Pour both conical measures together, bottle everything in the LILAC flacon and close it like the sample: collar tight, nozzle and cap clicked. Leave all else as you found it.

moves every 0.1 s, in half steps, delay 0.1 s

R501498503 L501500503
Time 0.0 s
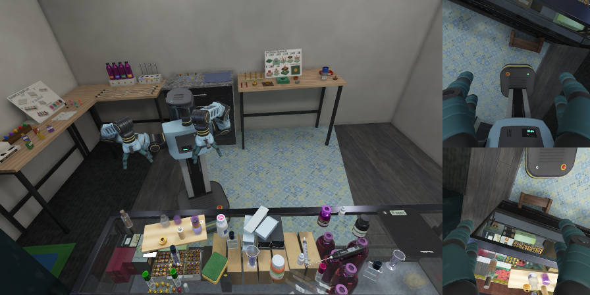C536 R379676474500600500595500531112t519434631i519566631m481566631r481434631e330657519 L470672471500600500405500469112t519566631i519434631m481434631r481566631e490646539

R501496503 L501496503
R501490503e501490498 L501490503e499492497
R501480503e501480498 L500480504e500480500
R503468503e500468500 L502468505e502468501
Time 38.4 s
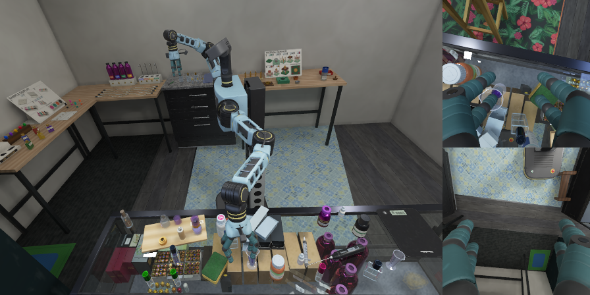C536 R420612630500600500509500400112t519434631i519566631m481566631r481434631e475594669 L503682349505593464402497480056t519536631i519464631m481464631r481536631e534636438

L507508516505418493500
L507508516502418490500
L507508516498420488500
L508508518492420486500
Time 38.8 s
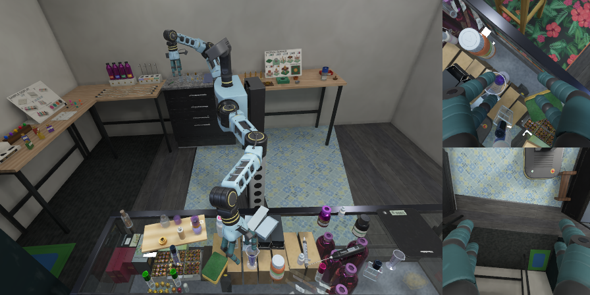C536 R420612630500600500509500400112t519434631i519566631m481566631r481434631e475594669 L505684352523594476424502435056t519536631i519464631m481464631r481536631e525634434

L510508519491422484500
L509510521490426483500
L511510521488434482500
L511510521488450487500
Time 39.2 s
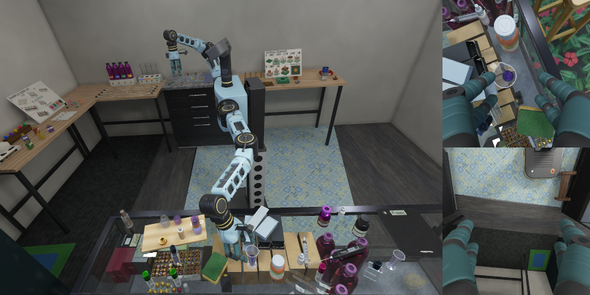C536 R420612630500600500509500400112t519434631i519566631m481566631r481434631e475594669 L506686355541590487463504407056t519536631i519464631m481464631r481536631e516633431

L512510520491466490500
hold
L505502509
hold
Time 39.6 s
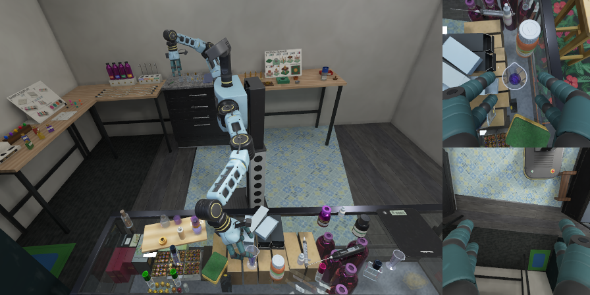C536 R420612630500600500509500400112t519434631i519566631m481566631r481434631e475594669 L508688358550587493487500401056t519536631i519464631m481464631r481536631e513634431

hold
hold
L503510503
L506524502
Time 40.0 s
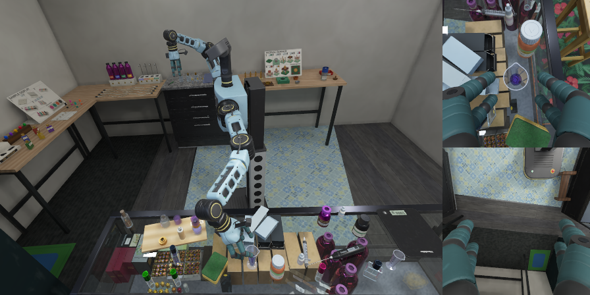C536 R420612630500600500509500400112t519434631i519566631m481566631r481434631e475594669 L508688358550586494487500401056t519536631i519464631m481464631r481536631e513634431

L506540502
L506550502502498501500
L503554503
L501554503
